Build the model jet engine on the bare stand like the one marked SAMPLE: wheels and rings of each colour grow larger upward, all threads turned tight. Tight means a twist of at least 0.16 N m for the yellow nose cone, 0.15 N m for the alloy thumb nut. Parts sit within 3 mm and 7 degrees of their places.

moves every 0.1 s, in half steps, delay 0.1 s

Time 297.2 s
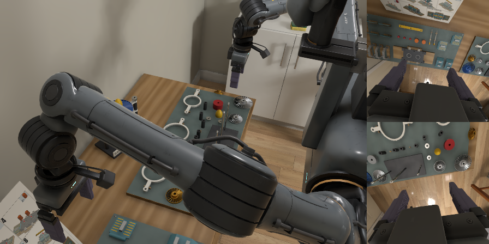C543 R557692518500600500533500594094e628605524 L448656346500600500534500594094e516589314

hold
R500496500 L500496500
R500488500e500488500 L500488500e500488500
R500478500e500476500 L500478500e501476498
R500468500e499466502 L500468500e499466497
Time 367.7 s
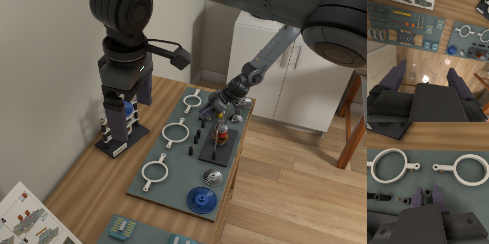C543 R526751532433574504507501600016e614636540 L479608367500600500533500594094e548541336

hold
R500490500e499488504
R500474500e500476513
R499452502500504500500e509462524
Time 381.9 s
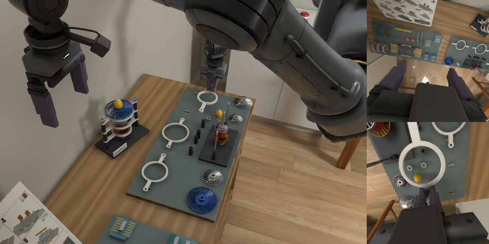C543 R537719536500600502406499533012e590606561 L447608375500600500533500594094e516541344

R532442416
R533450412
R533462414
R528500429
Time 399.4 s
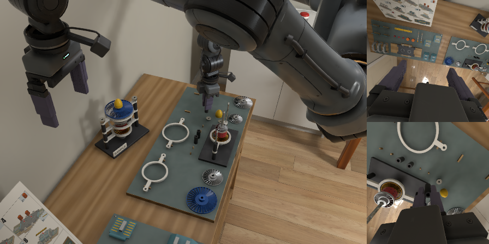C543 R532725518499600500466499594015e577613555 L447608375500600500533500594094e516541344

R559418481500496500500
R571434475501496498500
R569458474501496498500
R554482482
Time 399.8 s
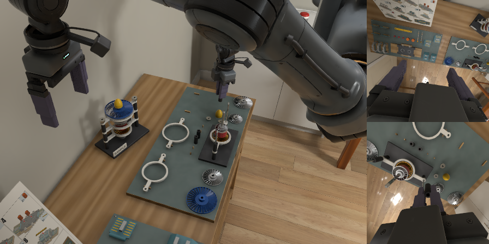C543 R545708514499600500463499593015e588604561 L447608375500600500533500594094e516541344

R533496488
R515500494
hold
hold
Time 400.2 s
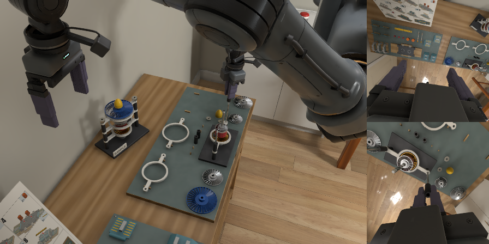C543 R551707512500600501462499593015e592603562 L447608375500600500533500594094e516541344

R501504503
R501508503
R502510501
R502510501
R500510500
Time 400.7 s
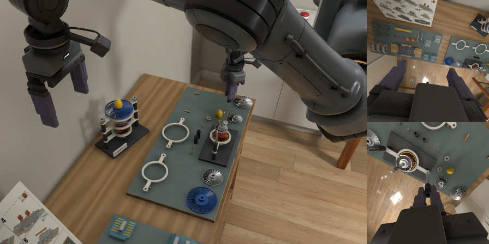C543 R551708512500600500462499593015e592604562 L447608375500600500533500594094e516541345

R500510500
R500510500
hold
hold
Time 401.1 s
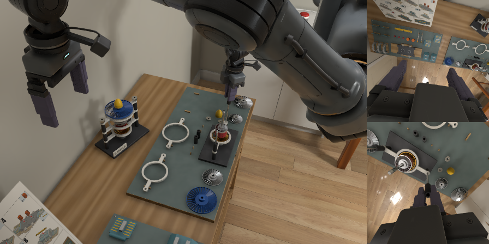C543 R551710512500600500462499593015e592605562 L447608375500600500533500594094e516541345

hold
R500520500
R500544500e487518494
R502564501e485524493
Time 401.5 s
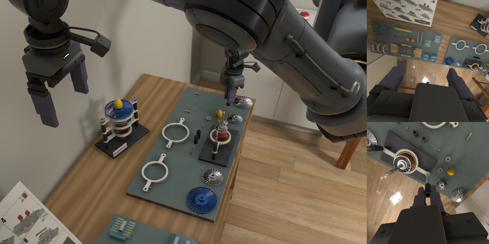C543 R551714512500600500463500593015e591606562 L447608375500600500533500594094e516541345

R501572503e484532491
R502572501e483536488
R502566501500498500500e485536487
R502548501e490524491
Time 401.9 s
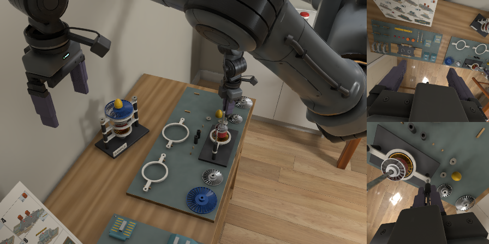C543 R551729512500600500462500593015e587613559 L447608375500600500533500594094e516541345

R499528502500500500511
R501514503
R502504501
R502500501
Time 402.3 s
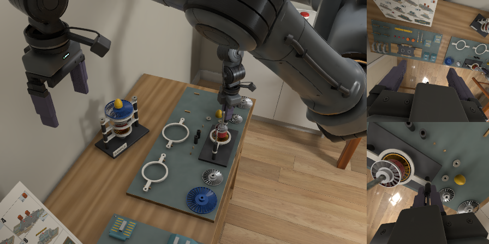C543 R551735512500600500462500592015e585617558 L447608375500600500533500594094e516541344

hold
hold
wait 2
R500480500
R498458499
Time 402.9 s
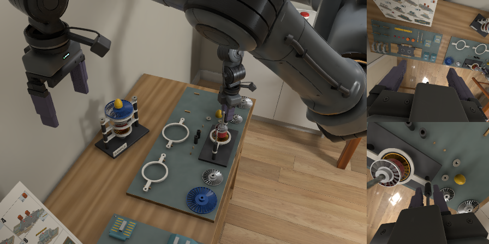C543 R552735512500600500462500592026e585617558 L447608375500600500533500594094e516541344

R492444497500494500500
R485442489500488500500
R462458475500482500500
R439480461500476500500e432490471
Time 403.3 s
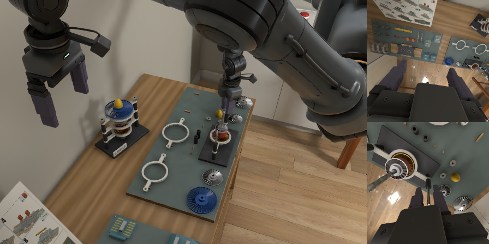C543 R550724511500600500458500591026e587611559 L447608375500600500533500594094e516541344

R426500450500474500500
R420514448500472500500
R421524446500472500500
R421528446500472500500
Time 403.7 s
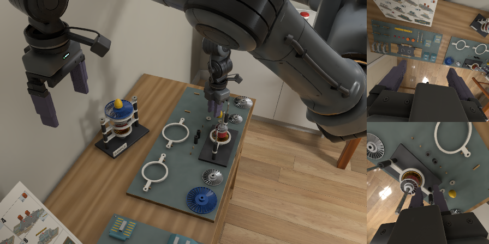C543 R534723501500600500441500580026e570612551 L447608375500600500533500594094e516541345

R421528446500472500500e428514432
R420528448500472500500
R420528448500470500500
R421528446500470500500
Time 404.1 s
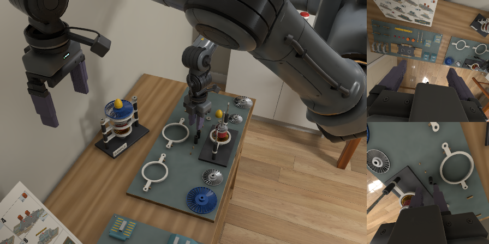C543 R516729489500600500424500565026e554616535 L447608375500600500533500594094e516541345

R420526448500472500500
R422526449499472502500
R424526450499474502500
R431524454500476500500
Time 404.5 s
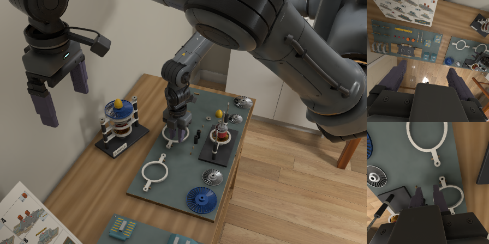C543 R498735478501600500411501546026e543621516 L447608375500600500533500594094e516541345

R448522466500480500500
R466518480501488503500
R485510493501494503500
hold
